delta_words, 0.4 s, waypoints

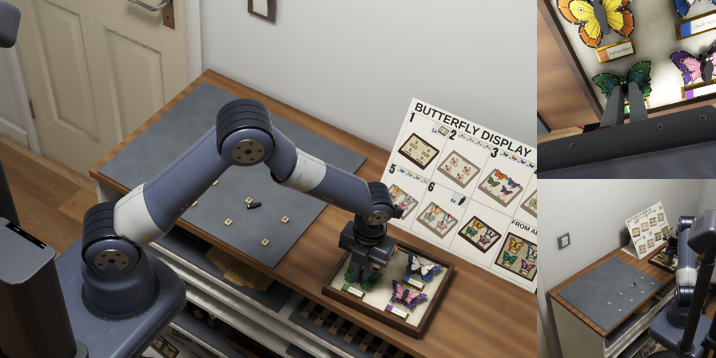R 250 1391 1063, 1 100 1, 87 0 -50, 10. Base. Camera 1443, 2 72 69, 100 -3 0

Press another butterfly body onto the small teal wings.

R right 0 tipaway 0 open 15
